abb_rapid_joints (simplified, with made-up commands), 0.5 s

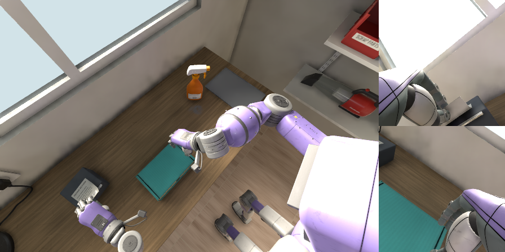R joints 112 14 -73 105 49 -91 71, 517 92 929, -2 8 -100, 97 24 0, 44, tips 15 18 124, 21 76 125, 4 77 125, -12 77 121. L joints 97 88 -86 116 -21 -49 111, 575 450 919, 69 24 -68, -64 -22 -74, 0, tips 16 -40 123, 20 -50 125, 5 -50 124, -12 -49 121. Torso joints 328. Base. Camera 359 191 1577, 30 -27 -92, -64 -77 1
T_ROB_R: MoveAbsJ [112.3,13.7,-72.8,105.1,49.2,-91.0,71.3], v10, fine, tool0;
T_ROB_R: g_MoveTo 43.7;
T_ROB_R: Set_thumb [15.0,17.6,124.3];
T_ROB_R: Set_index [20.7,76.2,125.1];
T_ROB_R: Set_middle [3.6,76.5,124.9];
T_ROB_R: Set_ring [-12.4,76.7,121.5];
T_ROB_L: MoveAbsJ [97.0,88.0,-86.3,115.9,-20.6,-49.4,110.9], v10, fine, tool0;
T_ROB_L: g_MoveTo 0.0;
T_ROB_L: Set_thumb [15.6,-39.9,122.8];
T_ROB_L: Set_index [20.4,-50.4,125.0];
T_ROB_L: Set_middle [4.6,-50.3,124.1];
T_ROB_L: Set_ring [-12.4,-48.8,120.7];
Set_torso [327.6];
Set_base [0.0,0.0,0.0];

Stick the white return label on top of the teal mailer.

T_ROB_R: MoveAbsJ [112.3,13.6,-72.8,105.0,49.1,-91.0,71.3], v10, fine, tool0;
T_ROB_R: g_MoveTo 43.5;
T_ROB_R: Set_thumb [15.3,17.5,124.3];
T_ROB_R: Set_index [21.5,75.8,125.6];
T_ROB_R: Set_middle [3.7,76.3,124.7];
T_ROB_R: Set_ring [-12.9,77.2,122.1];
T_ROB_L: MoveAbsJ [105.9,92.8,-72.3,119.3,35.6,-43.1,61.8], v150, fine, tool0;
T_ROB_L: Set_thumb [17.6,-55.9,116.8];
T_ROB_L: Set_index [19.5,-37.4,119.4];
T_ROB_L: Set_middle [4.7,-44.3,121.2];
T_ROB_L: Set_ring [-12.4,-47.8,120.7];
